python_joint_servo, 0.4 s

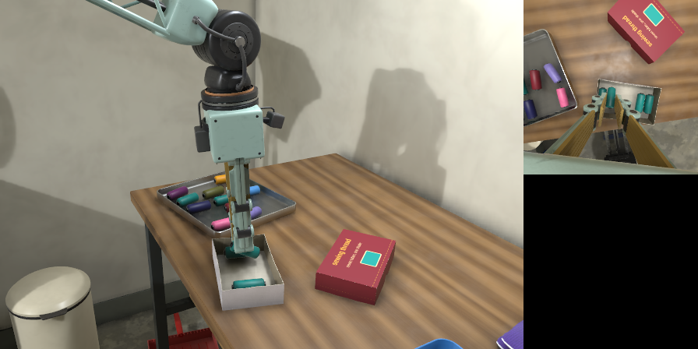R joints 0 57 60 -1 59 16, 1060 -16 62, 7 -2 -100, -28 -96 0, 21. Torso joints 25. Base. Camera 747 -680 484, 43 82 -38, 89 -46 1
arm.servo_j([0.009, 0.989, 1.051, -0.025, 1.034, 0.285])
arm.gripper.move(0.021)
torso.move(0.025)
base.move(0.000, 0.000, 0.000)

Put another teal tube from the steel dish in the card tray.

arm.servo_j([0.008, 0.997, 1.056, -0.025, 1.022, 0.285])
arm.gripper.move(0.037)
